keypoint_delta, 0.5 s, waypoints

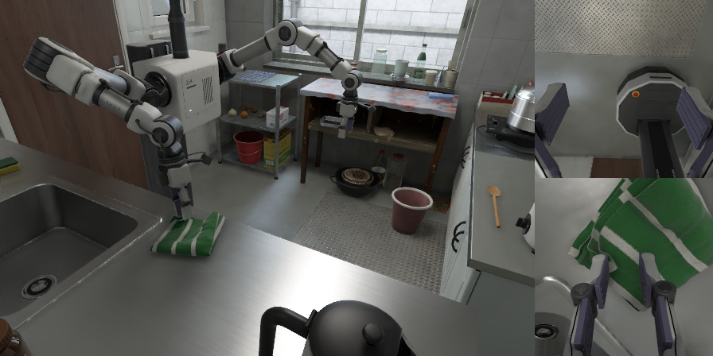R -219 524 727, 11 98 -14, 64 -17 -75, 28. L 329 536 1302, 0 100 0, -48 0 -88, 96. Camera 582, 0 50 87, 100 -1 0

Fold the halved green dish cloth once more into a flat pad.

R503497496497500505496502504 L500500500500500500500500500
